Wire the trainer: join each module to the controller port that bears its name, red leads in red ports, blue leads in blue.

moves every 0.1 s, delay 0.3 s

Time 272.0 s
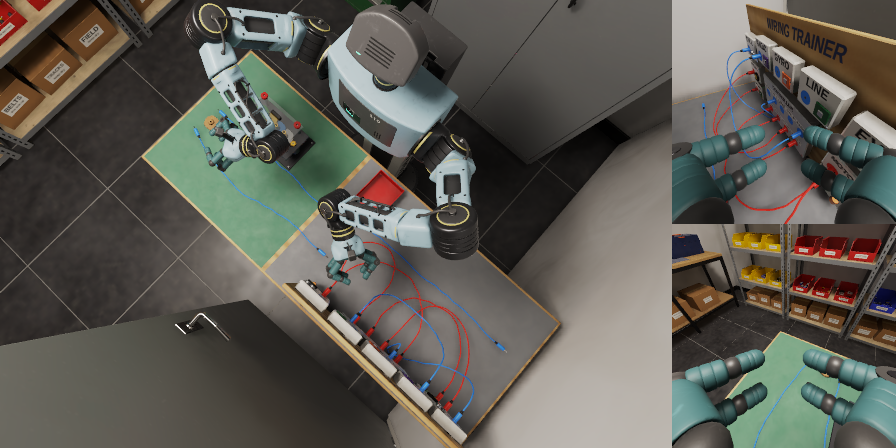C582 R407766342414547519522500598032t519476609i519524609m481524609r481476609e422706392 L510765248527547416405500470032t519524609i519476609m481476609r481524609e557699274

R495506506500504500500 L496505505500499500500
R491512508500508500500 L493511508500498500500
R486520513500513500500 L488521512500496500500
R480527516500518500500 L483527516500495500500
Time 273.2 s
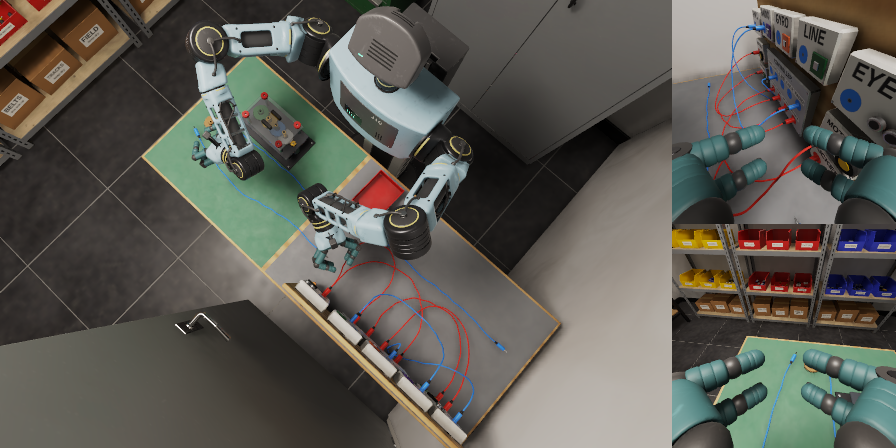C582 R394784353429547552559500581032t519476609i519524609m481524609r481476609e417718388 L499784258537546419409500459032t519524609i519476609m481476609r481524609e533711276

R476536521499523500500 L478536522500494500500e468536520
R476536521499523500500 L478536522500494501500e472538520
R476536521500523500500 L479537522500494501500e474538523
R477536520500523500500 L479537521500495501500
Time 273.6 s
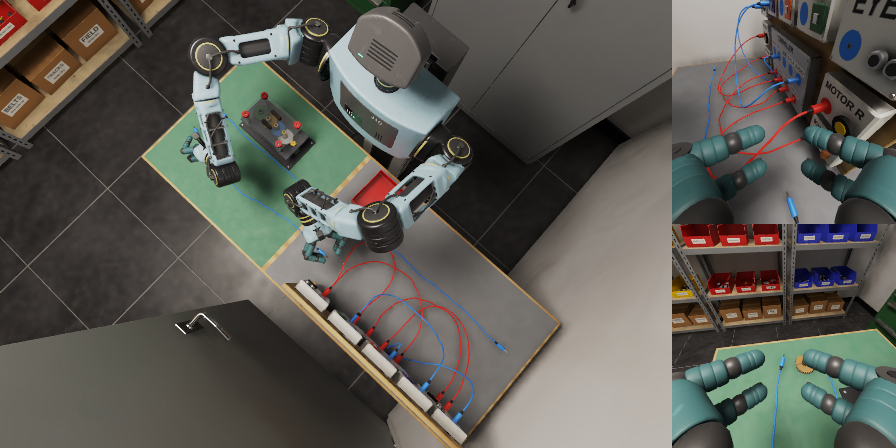C582 R385797361447547571580500560032t519476609i519524609m481524609r481476609e415728386 L491797266543547423412501452032t519524609i519476609m481476609r481524609e520722280

R478536519499521501500 L482538518500495501500
R481537519499518501500 L486538514501496501500
R487536518499513501500 L493536507501497501500e495542511
R492533515499508500500 L499533501
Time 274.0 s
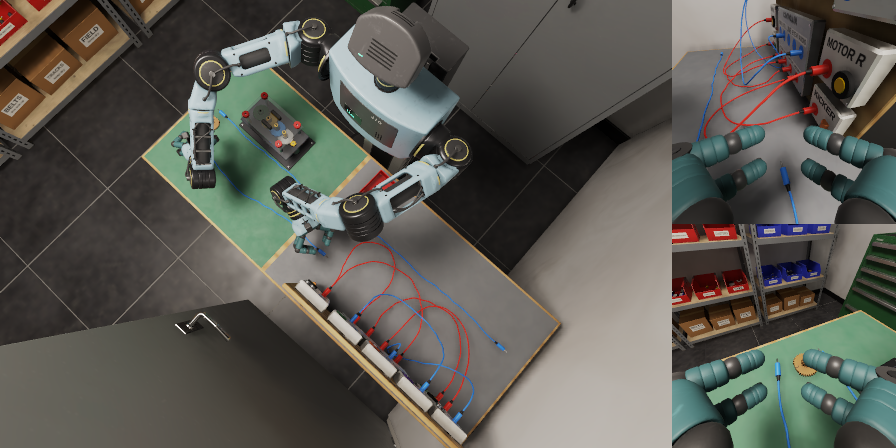C582 R377810369469546583594499535032t519476609i519524609m481524609r481476609e415740382 L483809273549546426416500445032t519524609i519476609m481476609r481524609e510735288

R497525511 L502526497
R499517507e505521499 L504518496
R500509504 L503510497
L503504499500500500500
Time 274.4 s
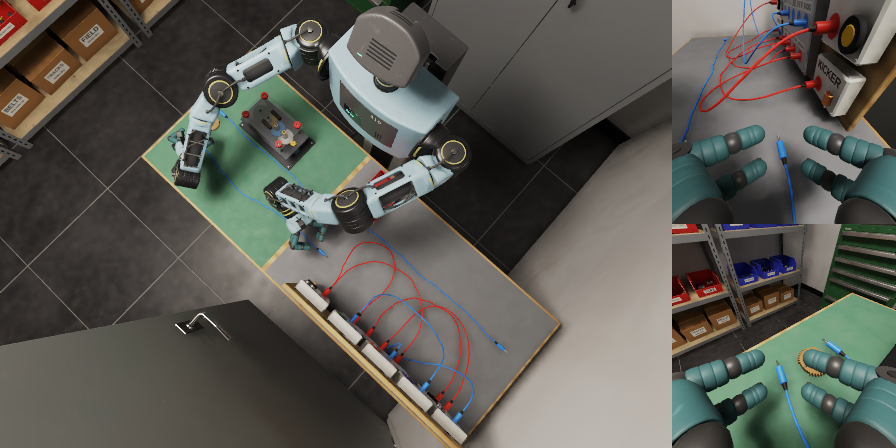C582 R371822375485547587599500517032t519476609i519524609m481524609r481476609e418753378 L479822277552547429419501441032t519524609i519476609m481476609r481524609e507749293

R502500502
hold
hold
hold
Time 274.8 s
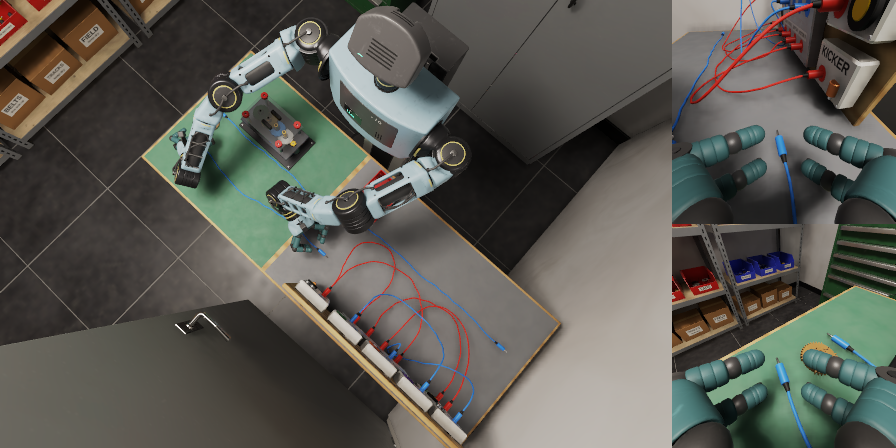C582 R370827376486547587599500516032t519476609i519524609m481524609r481476609e419758378 L480827276552547429419500441032t519524609i519476609m481476609r481524609e508753294

hold
hold
R503498500 L502499499
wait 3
R502499500
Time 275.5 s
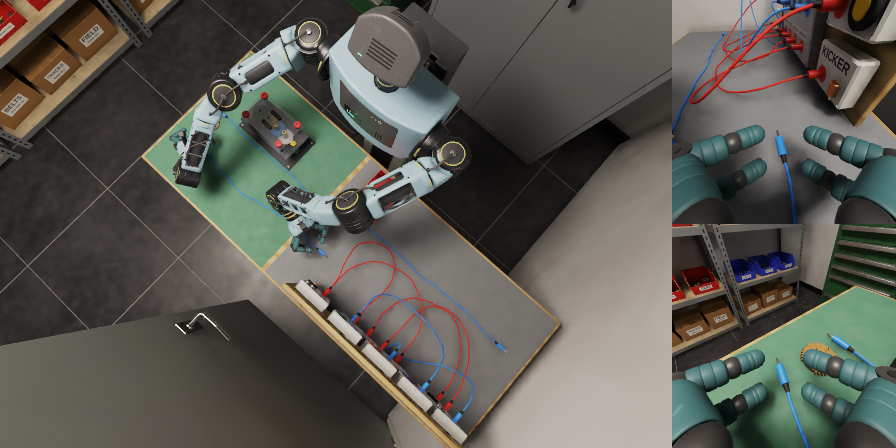C582 R371827377485547587599500517032t519476609i519524609m481524609r481476609e418758379 L480827276552547429419500441032t519524609i519476609m481476609r481524609e508753294

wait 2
R502502503t500505500i500495500m500495500r500505500 L504503498t500495500i500505500m500505500r500495500
R502505506 L506507495500499500500
R501508508501500501500t500505500i500495500m500495500r500505500 L508510492500498501500t500495500i500505500m500505500r500495500
R501509509t500502499i500497499m500497499r500503499 L508511491500498501500
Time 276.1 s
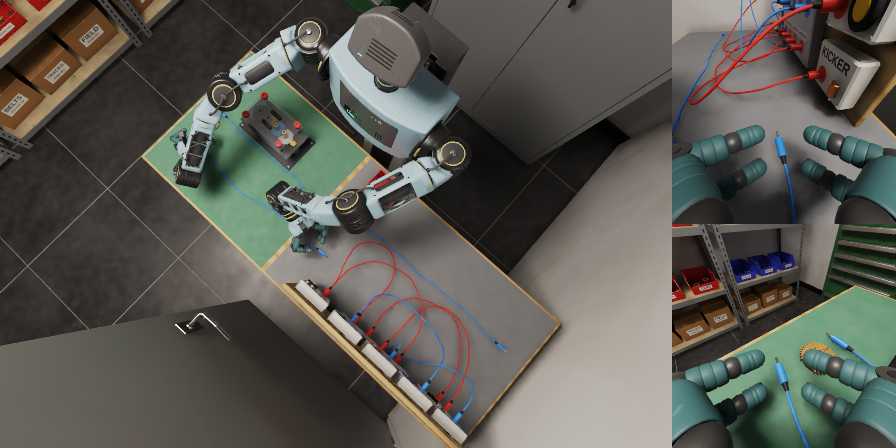C582 R371827376485547587599500517031t519476609i519524609m481524609r481476609e418758379 L480827275552547429419500441032t519524609i519476609m481476609r481524609e508753294

R501510508t500508495i500489493m500489493r500511493 L508512491500498501500t500495497i500508495m500508495r500492495e504514496
R502510508500499500500t500503498i500495497m500495497r500505497 L507512492t500498500i500503500m500503500r500497500e507515495
R502510505t500507496i500490494m500490494r500510494 L505511495500499500500t500495497i500508495m500508495r500492495
R502509503t500497503i500504504m500504504r500496504 L504510497t500501502i500499502m500499502r500501502
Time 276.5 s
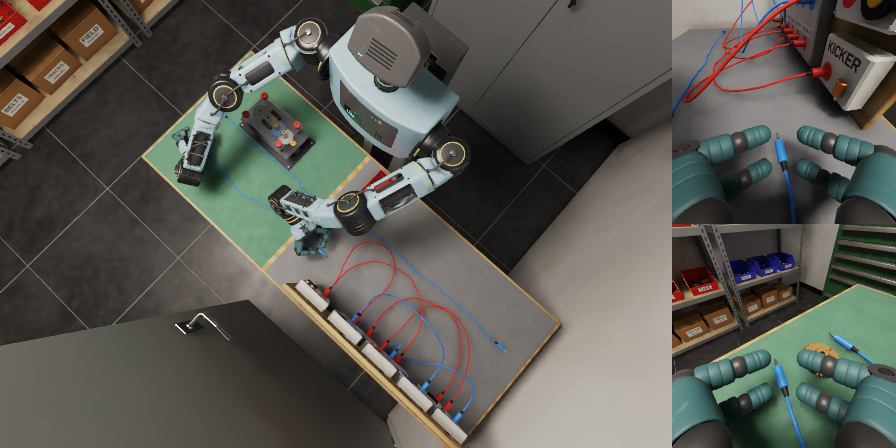C582 R371830379485547587599500517020t519482609i519518609m481518608r481482609e419759379 L482830273553547430420500440021t519518609i519481609m481481609r481519609e509755293

R502508501 L503509499t500501502
R502506501 L502507500t500502502
hold
R502501500
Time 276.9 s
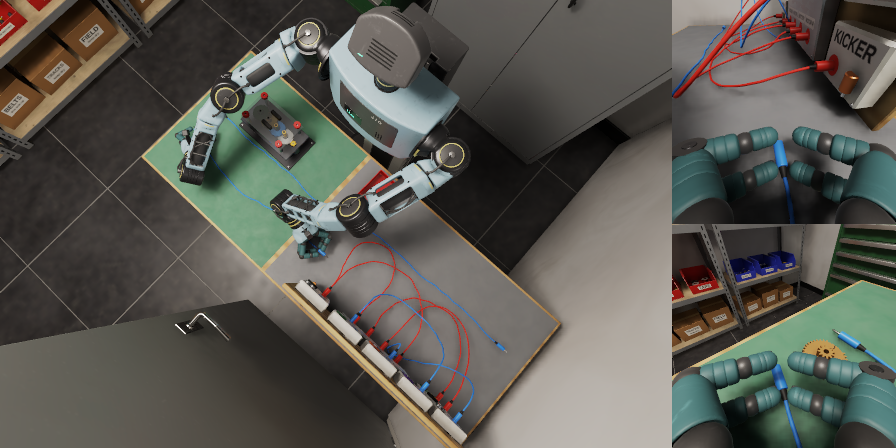C582 R371834381485547587598500517010t519486607i519512606m481512606r481488606e419762379 L483834271554547430421500439013t519515608i519486607m481486607r481514607e510759292

hold
Rt500505500i500495500m500495500r500505500 Lt500495500i500505500m500505500r500495500
hold
Rt500505500i500495500 Lt500495500i500505500
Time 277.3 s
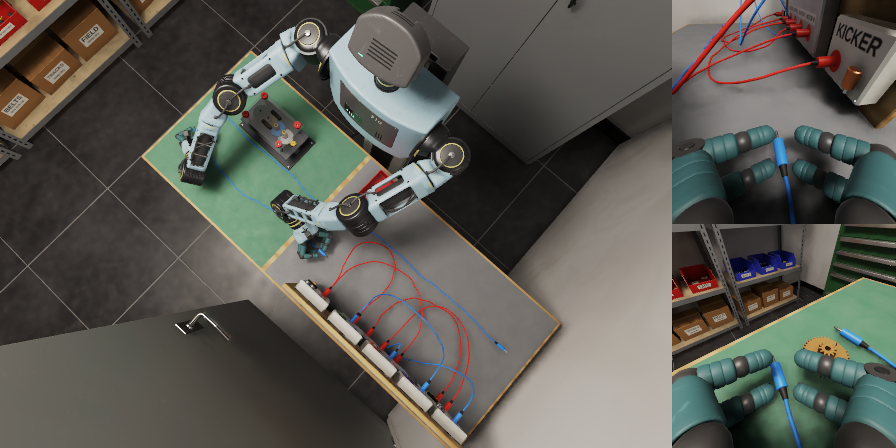C582 R371835381484547587598500517017t519483609i519517609m481516609r481484609e420764379 L484835271554547430421500439016t519517609i519484609m481484609r481516609e510761293

Rt500505500i500495500m500495500r500505500 Lt500495500i500505500m500505500r500495500
Rt500505500i500495500m500495500r500505500 Lt500495500i500505500m500505500r500495500
Rt500505500i500495500m500498500r500502500 Lt500495500i500505500m500499500r500501500
Rt500505500i500495500m500501500r500499500 Lt500495500i500505500m500498500r500501500
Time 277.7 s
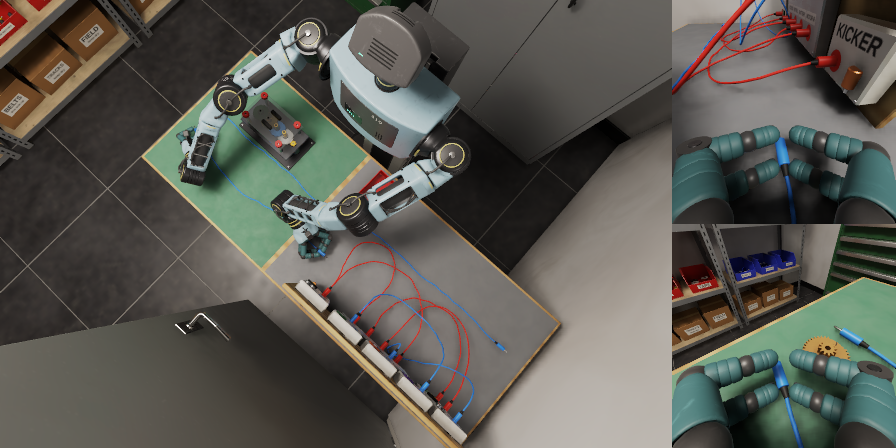C582 R371835380484547587598500517007t519488609i519512609m481512609r481487609e420764379 L484835271554547430421500439006t519511609i519489609m481488609r481512609e510761293

Rt500502498i500497498m500497498r500503498 Lt500496496i500506495m500508494r500492494
Rt500501497i500497496m500495497r500505497 Lt500495494i500509491m500512492r500488492
Rt500501499i500498498m500496499r500504499 Lt500498496i500504495m500507496r500493496
Rt500503498i500496497m500494497r500506497 Lt500496497i500507495m500509495r500491495
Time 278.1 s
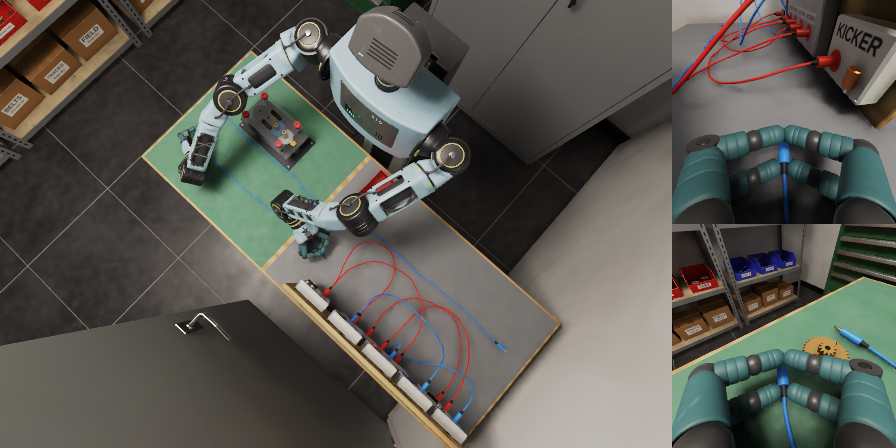C582 R371835380484547587598500518000t519494610i519507610m481510609r481490609e420764379 L484835271554547430421500439000t519506610i519493610m481489609r481511609e510761293

Ri500495497m500493497r500507497 Lt500489491i500516486m500519484r500481484
Rt500504498m500493496r500507496 Lt500484485i500522475m500525472r500475472
Ri500494496m500492495r500508495 Lt500484484i500522474m500525470r500475470
Rt500504498i500494496
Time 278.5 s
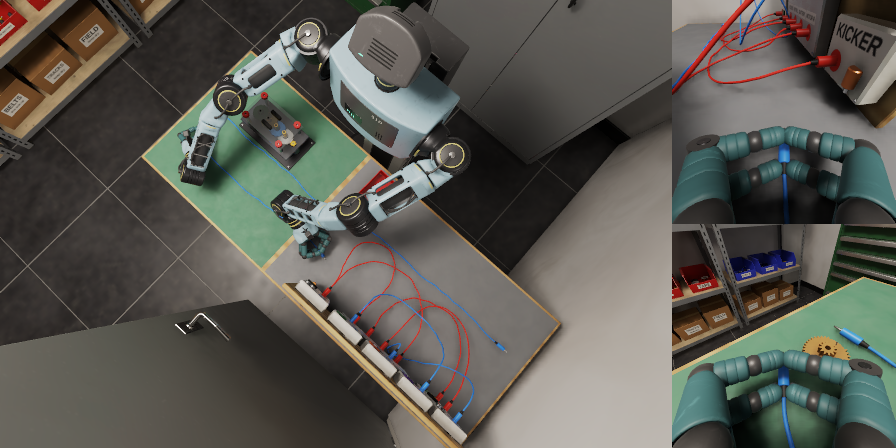C582 R371835380484547587598500518000t519494608i519506608m481509609r481491609e420764379 L483835271554547430421500439000t519505607i519495607m481491609r481509609e510761293

Rt500504497i500493495m500491494r500509494 Lt500485485
R502496501r500510494 L501497500
R502490501t500505496i500492494m500490493r500510493 L501491500
R503479500501499500500m500489493r500511492 L502480499
R505466498500497500500i500491494m500489492 L505467498
R510456494500493500500t500506496i500491493m500488491r500512491 L509457495500502500500
R516452488500488500500t500506495i500490492r500513490 L513453492500504500500
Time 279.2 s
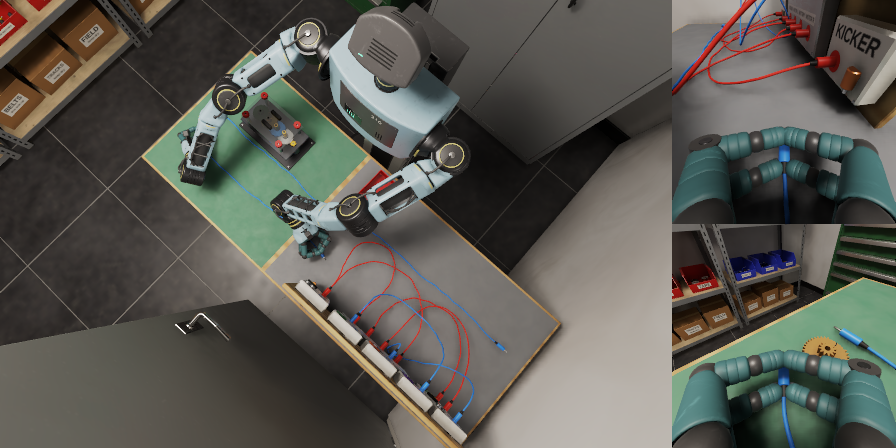C582 R371835380484547587598500518000t519495608i519506608m481509609r481491609e420763379 L483835271554547430421500439000t519504607i519496607m481491609r481509609e510760292

R522451482500483500500t500507495m500487490 L517452489500505500500
R526453479501479500500i500489491m500486489r500514489 L520454486500506500500
R528454477501478500500t500507495 L521454485499506500500e519453481
R528454476501477500500t500507494i500488490m500485488r500515488 L521455485499506500500e519452486
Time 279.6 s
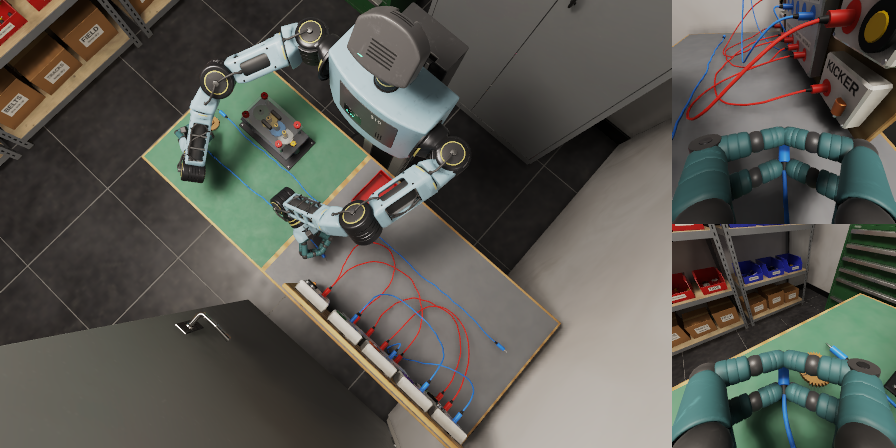C582 R373822378478547585597500525000t519495608i519505608m481509609r481491609e414751386 L485822270552547429419500441000t519504607i519496607m481491609r481509609e513750285

R528454475500477500500t500508493r500515487 L521455485499506499500e522454488
R527455475500477500500i500487489m500484487r500516486 L522456485500506499500e527459487
R528455475501477500500m500484486e505469499 L522456485500506499500e530462488
R528455474501477501500t500509493i500486488r500517485e507465496 L521456484500506499500e530458494
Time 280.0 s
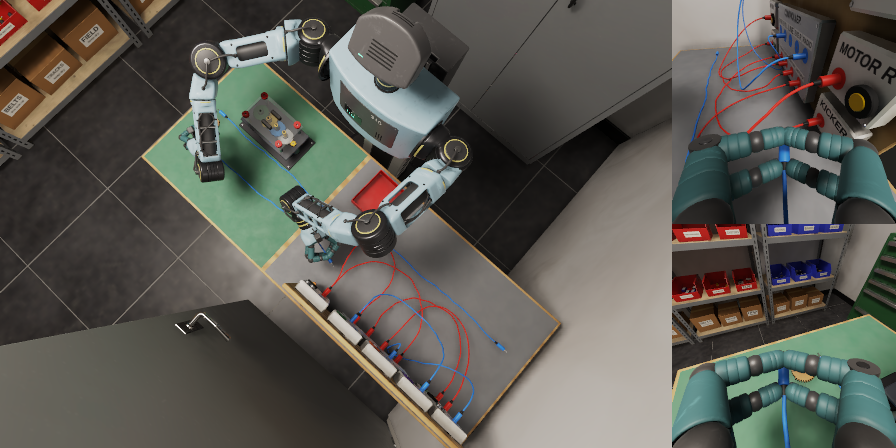C582 R381807370456547577587500549000t519495608i519505608m481509609r481491609e412738392 L491806265546547425415499447000t519504607i519496607m481491609r481509609e520734277

R529455474501477501500m500483485e509464495 L521456485500506500500e531456499
R529455474501477500500t500509492i500486487m500483484r500518484e510465497 L521456485500506500500
R529455475501477500500t500510492i500485487m500482484e511468498 L522456486500507500500
R528455474500477500500i500485486m500482483r500519483e515464497 L521455486499507499500
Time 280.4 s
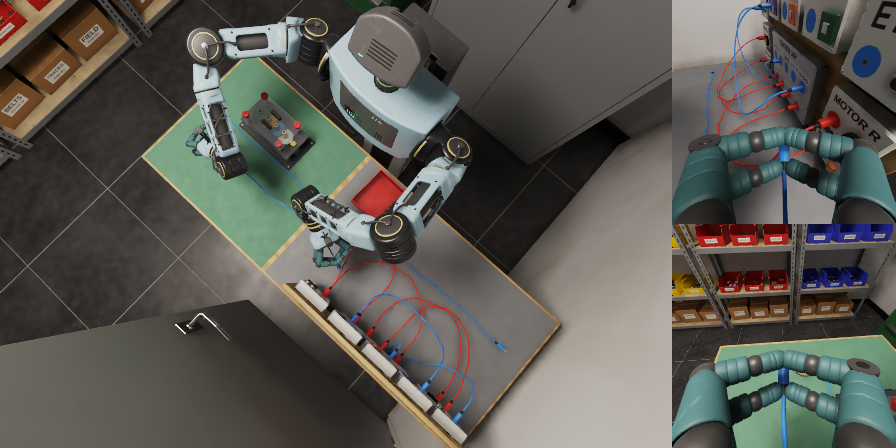C582 R389791361437547561570501572000t519495607i519505608m481509609r481491609e413728393 L498791259540547422411500454000t519504607i519496607m481491609r481509609e530720273

R528456475500477500500t500510491i500484485m500481482r500519482e518462498 L521456486499507499500
R528458475500478500500e519463500 L520458486499506500500
R524463479500481500500t500511490i500484484m500480481r500520480e519467501 L518464488499505500500
R519472484500485500500e516474501 L514472491500504500500
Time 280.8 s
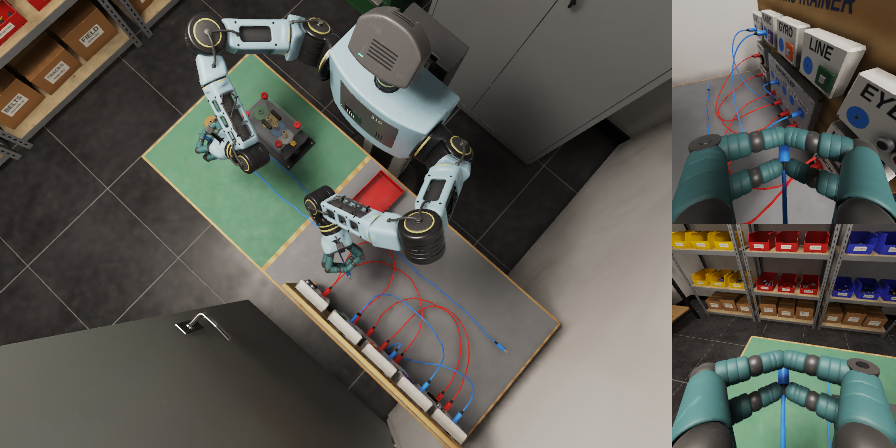C582 R399776352422547542547501588000t519495607i519505608m481509609r481491610e417716393 L505776254533548419408500462000t519504607i519496607m481491609r481509609e544706273

R511482490500490500500i500483483m500480480r500521479 L508482495
Rt500512490m500479480
R501497499t500512489i500482482m500479478r500521478 L501496500
Ri500482481r500522477
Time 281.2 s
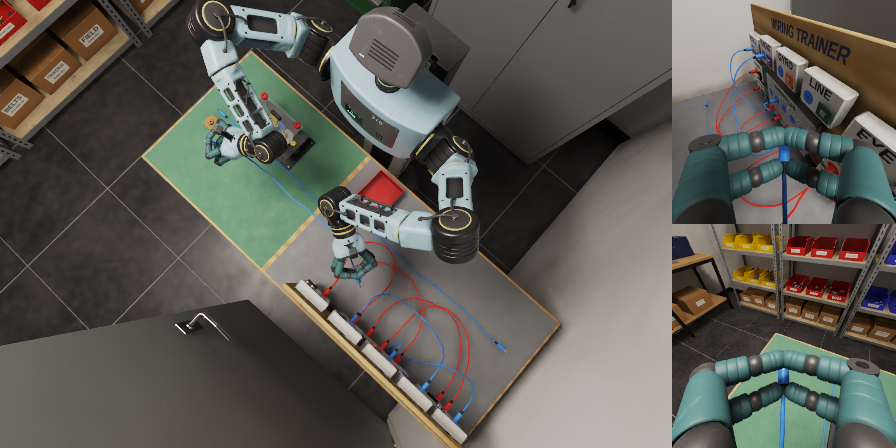C582 R407763343414547522525501597000t519495607i519505607m481509609r481491610e424704393 L511764250528547416405499468000t519504607i519496607m481491609r481509609e558700273

Rm500478477
Rt500513488i500481480r500523476 L501500501
Rm500478476
Ri500481479m500477475r500523475
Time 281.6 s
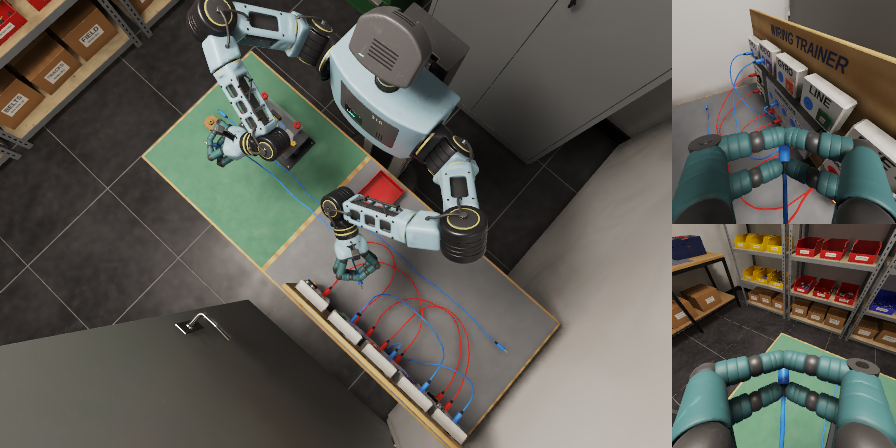C582 R408761342414547518521500598000t519495607i519505607m481509609r481491610e425702393 L512761249527547416405500469000t519504607i519496607m481491609r481509609e561699273

Rt500513487i500480478r500523474
R500500501t500514487m500477474r500524473 L500500501
R500500502i500480477m500476473
Rt500514486r500524472
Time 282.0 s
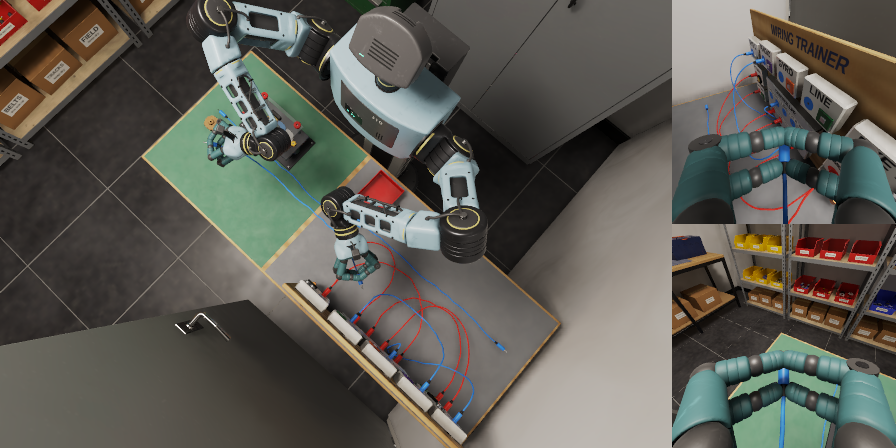C582 R408761342414547518521500598000t519495607i519504607m481509609r481491610e425702393 L512761249527547416405500469000t519504607i519496607m481491609r481509609e560699273

Ri500479476m500476472r500524471
Rm500476471r500525470
Rt500515485i500479475
Ri500479474m500475470r500525469
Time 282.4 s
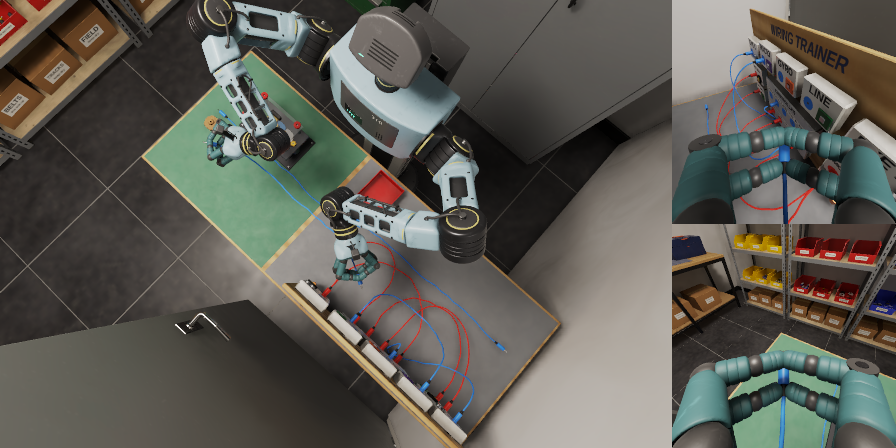C582 R408761342414547518521500598000t519495607i519504607m481509609r481491610e425702394 L511762249527547416405500469000t519504607i519496607m481491609r481509609e560699273

Ri500478474m500475469
Rt500515484i500478473r500525468
hold
hold
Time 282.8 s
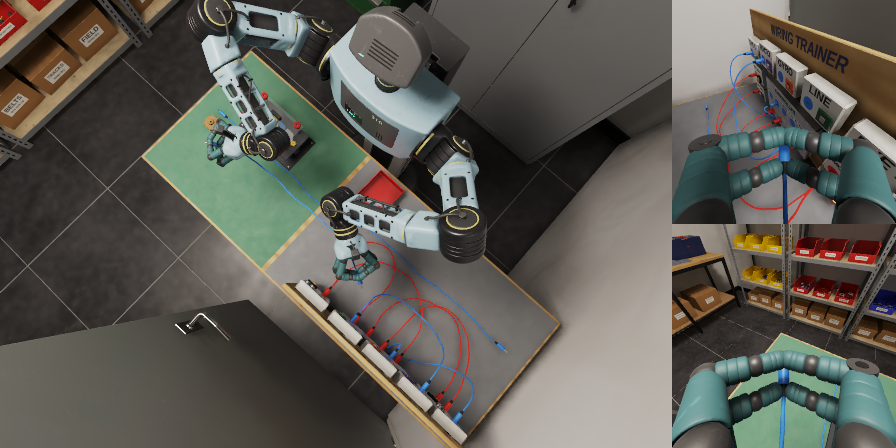C582 R408761342414547518521500598000t519496607i519504607m481509609r481491610e425702394 L511762249527547416405500469000t519504607i519496607m481491609r481509609e560699273

Rt500515485 B500501500
B499503500
B499504500
R502499500 B498505500
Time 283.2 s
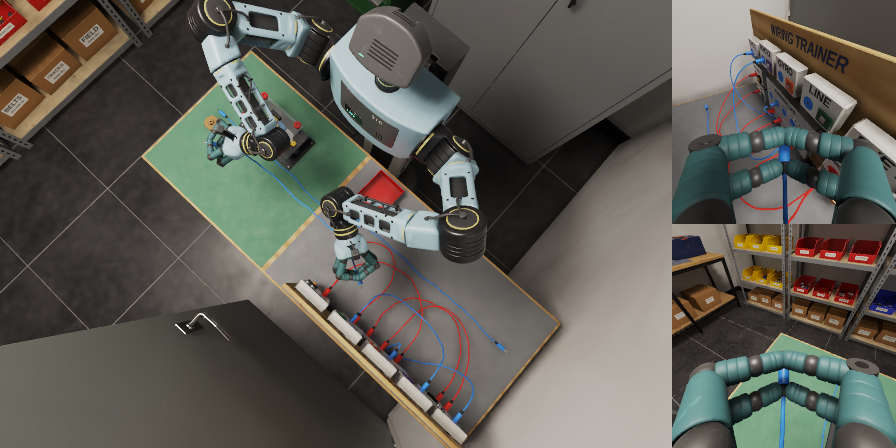C582 R408761342414547518521500598000t519496607i519504607m481509609r481491610e425702394 L511762249527547416405500469000t519504607i519496607m481491609r481509609e560699273

B498507500
B498508500
B497509500
B497509500
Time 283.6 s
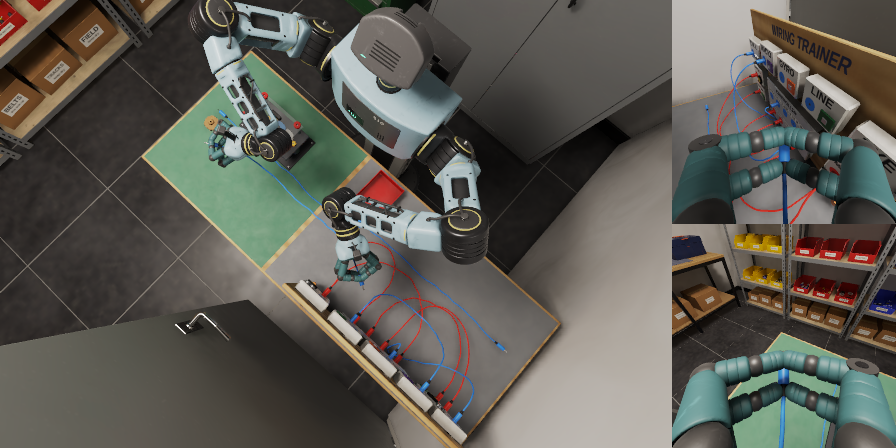C582 R409761342414547518521500598000t519496607i519504607m481509609r481491610e426702393 L513762248527547416405500469000t519504607i519496607m481491609r481509609e562699272

B497510500
B497510500
B497510500
B497509500
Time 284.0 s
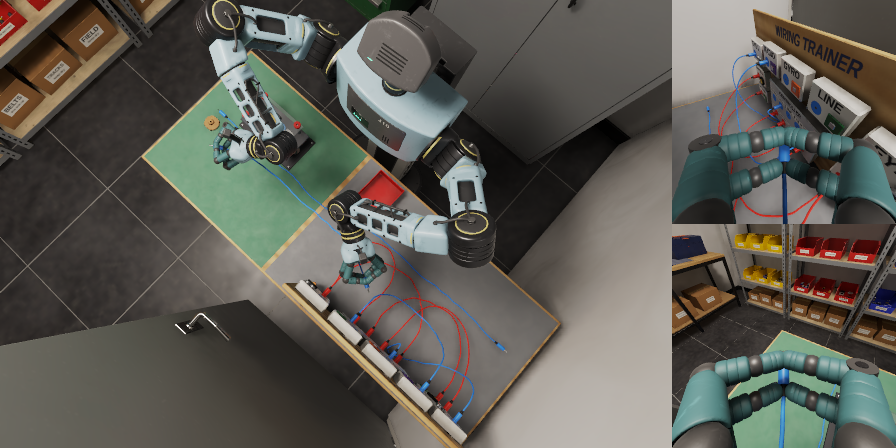C582 R413761340414547518521500598000t519496607i519504607m481509609r481491610e430702391 L516762247527547416405500469000t519504607i519496607m481491609r481509609e565699271

B497509500
B498508500
B498507500
B498505500
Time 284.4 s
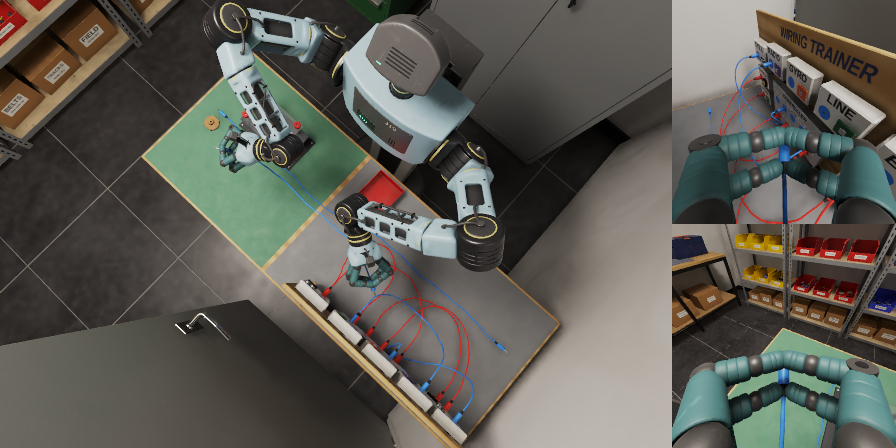C582 R417761338414547518521500598000t519496607i519504607m481509609r481491610e434702389 L521762245527547416405500469000t519504607i519496607m481491609r481509609e569699269

B499504500
B499503500
hold
B499504500
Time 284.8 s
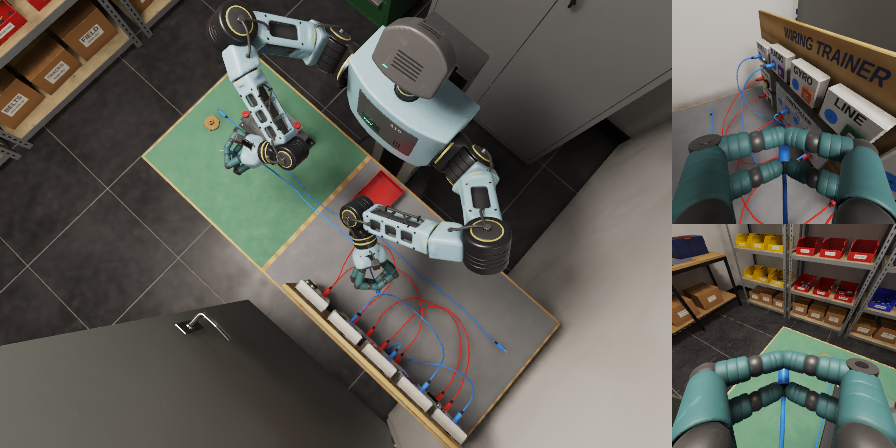C582 R420761336414547518521500598000t519496607i519504607m481509609r481491610e436702388 L523762243527547416405500469000t519504607i519496607m481491609r481509609e572699268

B497512500
B493523500
B490534500
B487544501
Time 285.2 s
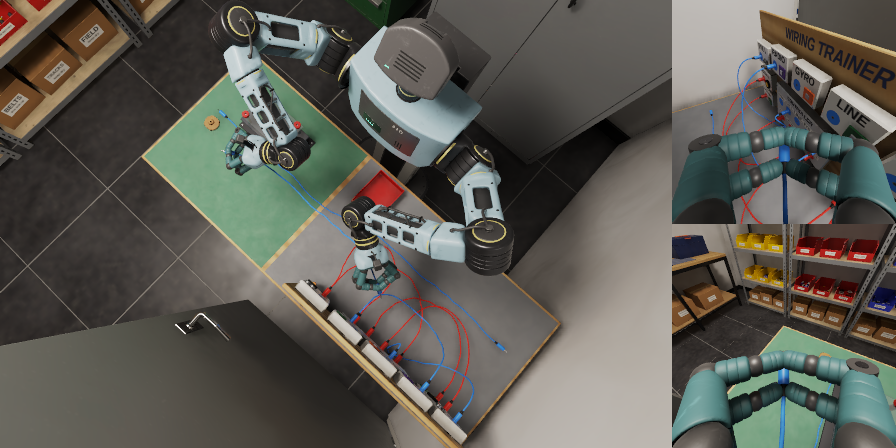C582 R421761336414547518521500598000t519496607i519504607m481509609r481491610e438702387 L524762243527547416405500469000t519504607i519496607m481491609r481509609e573699267

B484552501
B482557500
B482560500
B482562500
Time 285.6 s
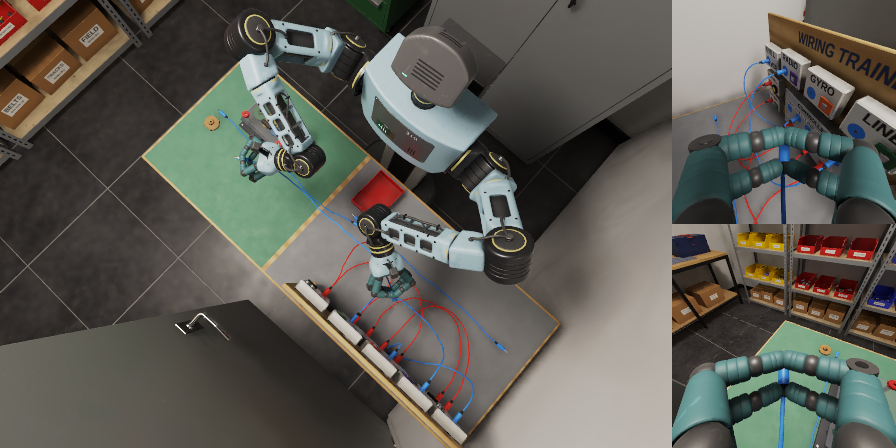C582 R433761330414547518521501598000t519496607i519504607m481509609r481491610e451702381 L537761237527547416405500469000t519504607i519496607m481491609r481509609e587699261

B482562500
B482559500
B483555500
B485548500
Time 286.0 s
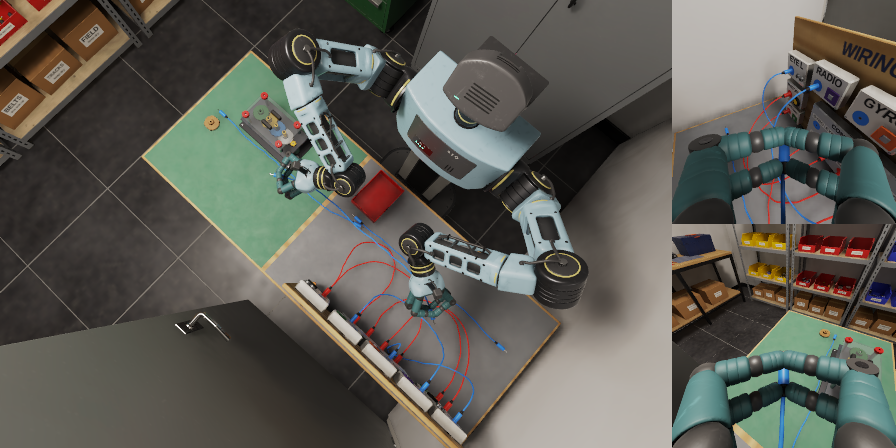C582 R458761318414547518521500598000t519496607i519504607m481509609r481491610e475702370 L562761225527547416405500469000t519504607i519496607m481491609r481509609e611699249

R499500503500500500500 B488540500
R497501503 B491531500
B494521500
B497509500
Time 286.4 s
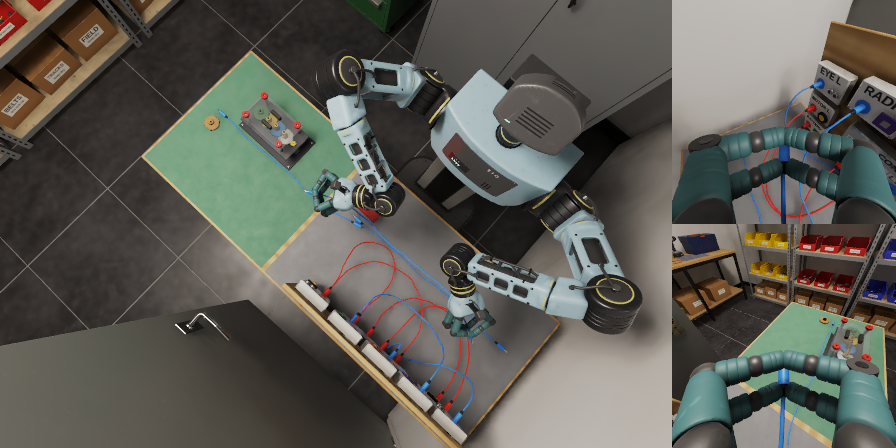C582 R482761307413547518521500598000t519496607i519504607m481509609r481491610e498702359 L586762214527548416405499469000t519504607i519496607m481491609r481509609e633699239

hold
hold
B500500500
hold
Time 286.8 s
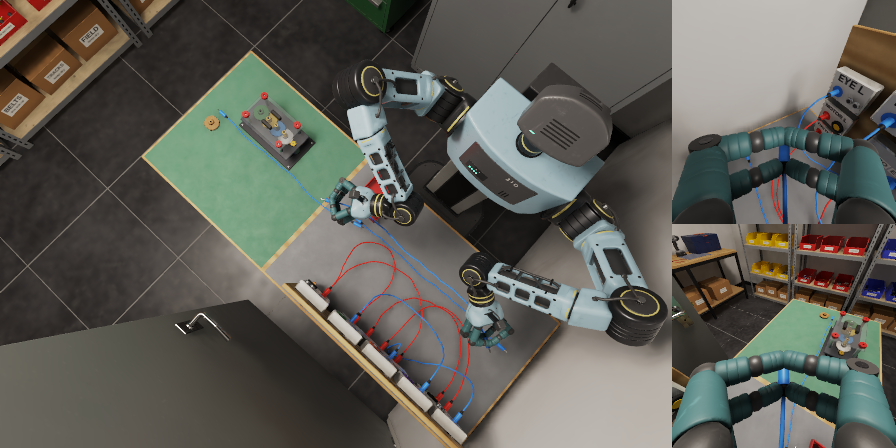C582 R491761303413546518521500598000t519496607i519504607m481509609r481491610e507702355 L594762210527548416405499469000t519504607i519496607m481491609r481509609e642699234

hold
hold
hold
hold
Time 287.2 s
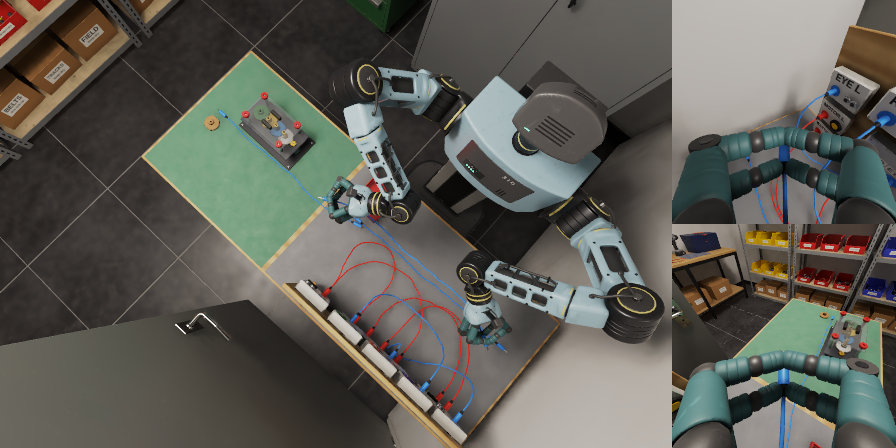C582 R489762304414547518521500598000t519496607i519504607m481509609r481491610e507702355 L593761211527547416405500469000t519504607i519496607m481491609r481509609e642699234

R503500495500497500500 L495502503500503501500
R508500487500494500500 L490504505500507502500
R513499476500489500500 L483508507501512504500
R517499468500486500500 L478511509501516505500
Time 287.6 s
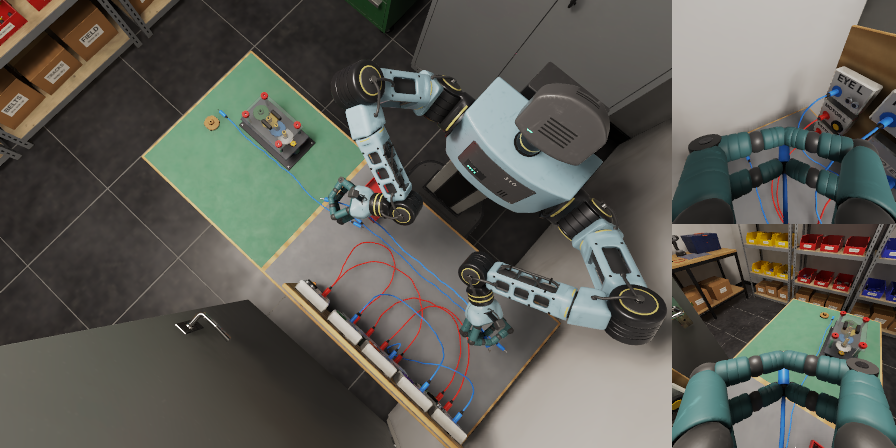C582 R490761303413547518521500598000t519496607i519504607m481509609r481491610e507702355 L594762210527547416405500469000t519504607i519496607m481491609r481509609e642699234

R519499463500483500500 L473513510501519505500
R521499460500481500500 L470514511501521506500
R521500459500480500500 L468515512501522506500
R522499458499480500500 L468515512501523507500
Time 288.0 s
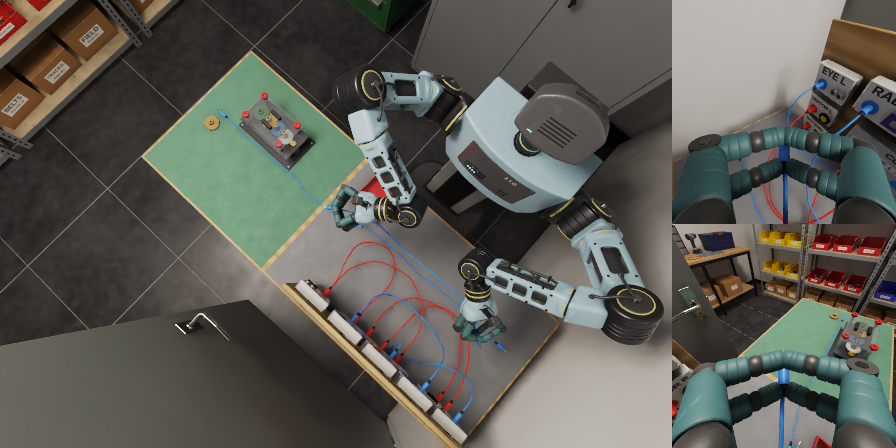C582 R493761296412547509511500599000t519496607i519504607m481509609r481491610e508702351 L588764212516549414402496480000t519504607i519496607m481491609r481509609e641700234

R522499458499480500500 L468515513501523507500
R522499458499480500500 L468514513501523507500e500512492
R523499457500480500500e509499484 L468514513501523506500e501518488
R523500457500480500500e509499485 L469514513501522506500
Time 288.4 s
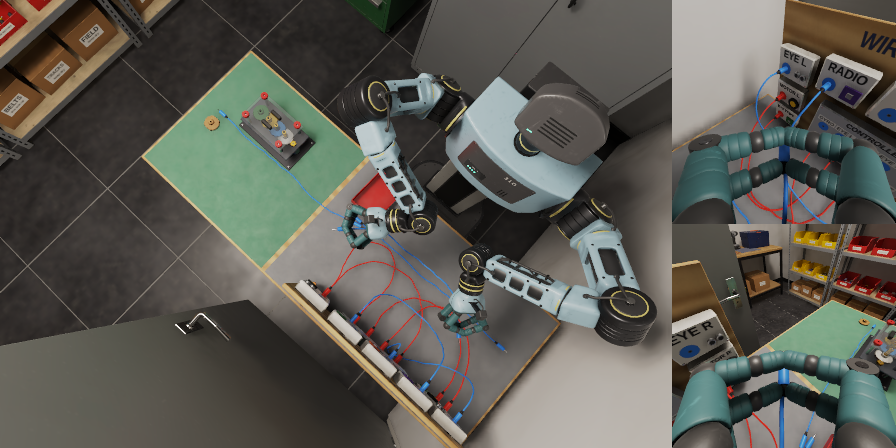C582 R500761281412547490489500599000t519496607i519504607m481509609r481491610e511701344 L577769215491549414401490504000t519504607i519496607m481491609r481509609e639701233

R523499457500480500500 L469514513501522507500e502520488
R523499458499480500500 L469515513502522507500e504525486
R523499458499479499500 L469518509501522506500e505526485
R524500457499479499500 L469521504501521505500e505530485
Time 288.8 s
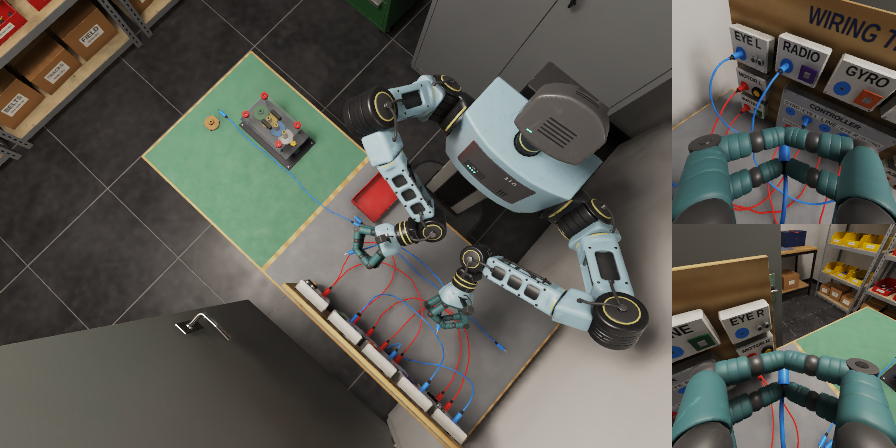C582 R508761266416547471467499594000t519496607i519504607m481509609r481491610e514701338 L565774219466549420406483530000t519504607i519496607m481491609r481509609e639706230

R523501456500479500500 L471528495501518504500e505534485
R522503456500479500500 L472534488501515503500e504541485
R515509458500482500500 L474539481500511502500e500543487
R507515462499485500500 L476541478500508501500
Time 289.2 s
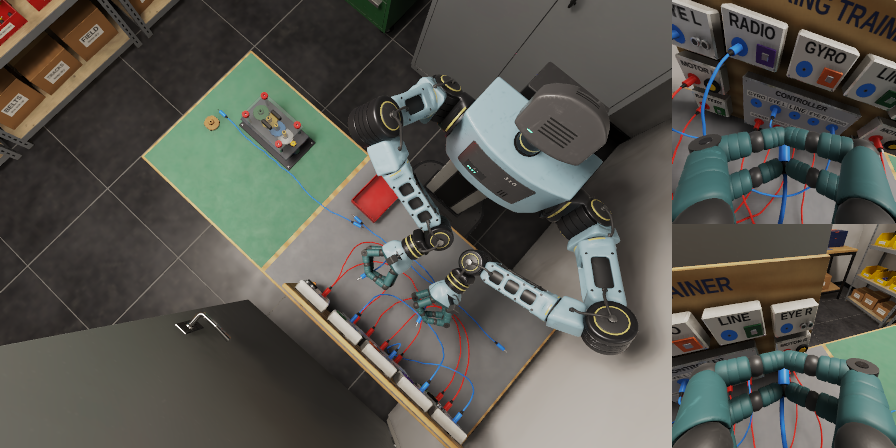C582 R516761251426547452446500584000t519496607i519504607m481509609r481491610e517702333 L554780223444547432418476551000t519504607i519496607m481491609r481509609e639714226

R497522469 L478539477
R489525475499495500500 L480534478500503500500
R486521482 L484525482e490522499
R487515486 L488516486e497521498
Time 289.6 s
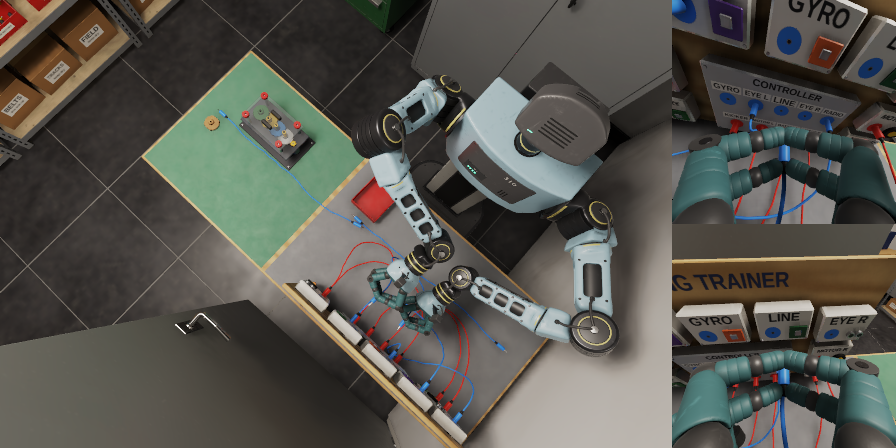C582 R522764236437547438430499571000t519496607i519504607m481509609r481491610e518705328 L544793217434546441426474562000t519504607i519496607m481491609r481509609e639727222

R490508492 L492508490
R494503495 L495503494
hold
hold
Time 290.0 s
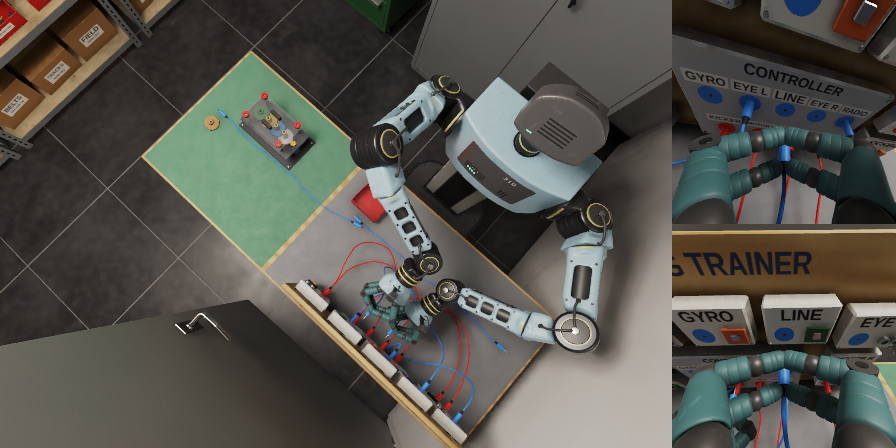C582 R518772227440547435427500568000t519496607i519504607m481509609r481491610e518711323 L537803211432546443428474564000t519504607i519496607m481491609r481509609e635735221

hold
hold
hold
hold
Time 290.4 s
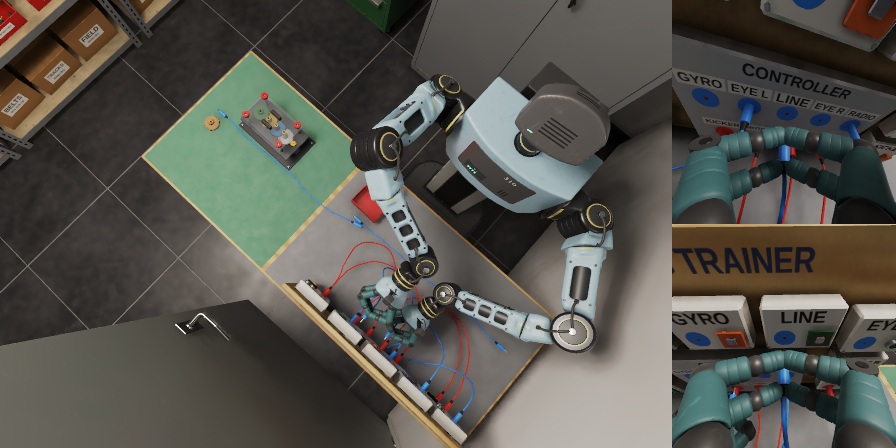C582 R517773226440547435427500568000t519496607i519504607m481509609r481491610e518712322 L536804209432546443428474564000t519504607i519496607m481491609r481509609e635737221

R500499502
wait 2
R496499499501500499500 L496498498
R493499496502501498500 L491498495500501500500
R491499493502501497500 L489499493
R492499493502501498500 L490499493501501499500
R493500494 L492500494
R494499495 L493499494
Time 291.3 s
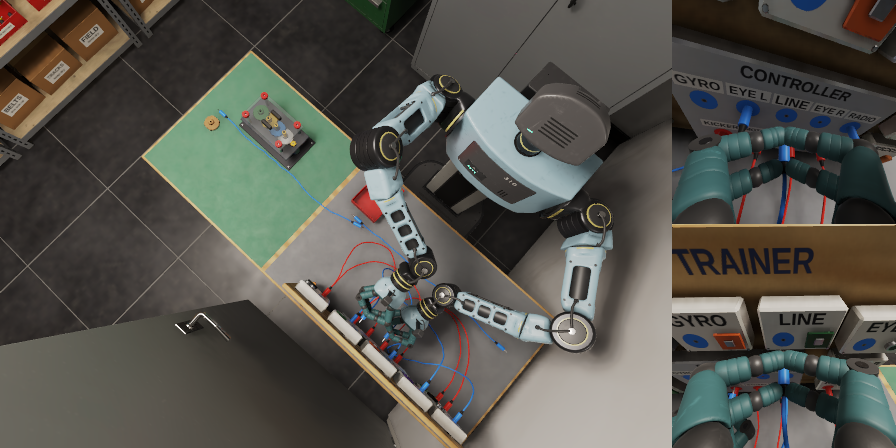C582 R515772225440548436427500568000t519496607i519504607m481509609r481491610e518712322 L535803208432546443428474564000t519504607i519496607m481491609r481509609e634737221

R494500495 L494499494
R493499494 L494499494
R493500494 L494500494
R491500494 L493500492
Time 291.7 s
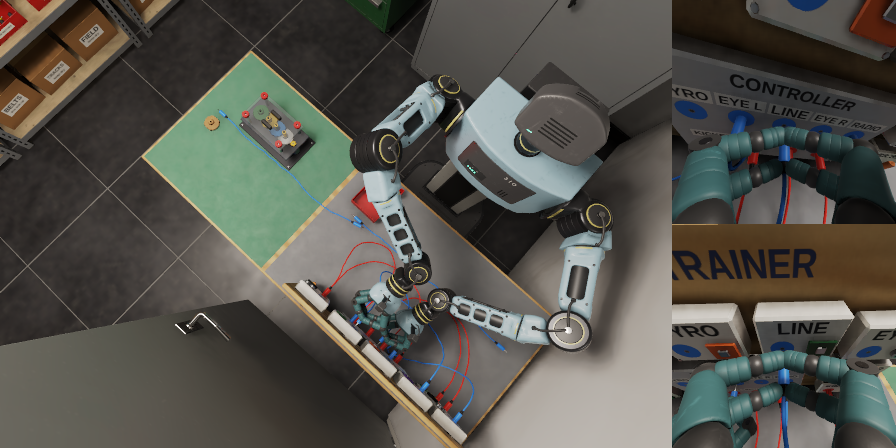C582 R513773222440550437428500569000t519496607i519504607m481509609r481491610e518713322 L532804205432547444428474565000t519504607i519496607m481491609r481509609e632736221

R490501492 L491500490
R489501492 L490500489
R489501491 L490500489
R489502492 L490501488
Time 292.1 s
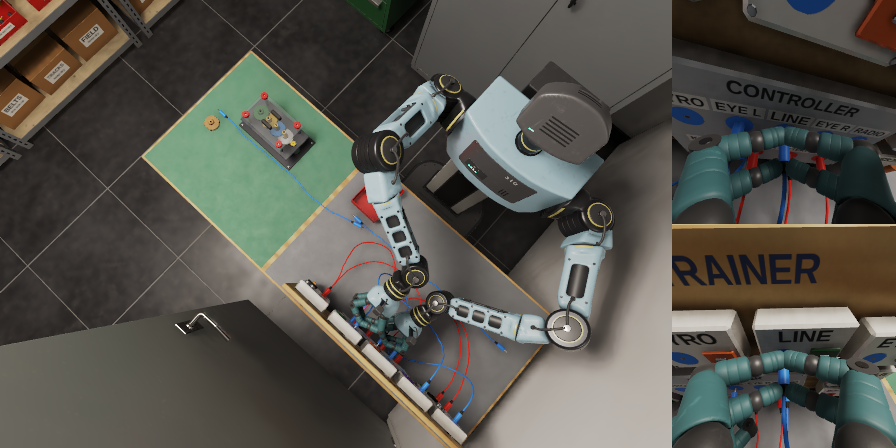C582 R511772221440550437427500569000t519496607i519504607m481509609r481491610e518715321 L530803204432547444429474565000t519504607i519496607m481491609r481509609e631737222

hold
L491501488
hold
hold
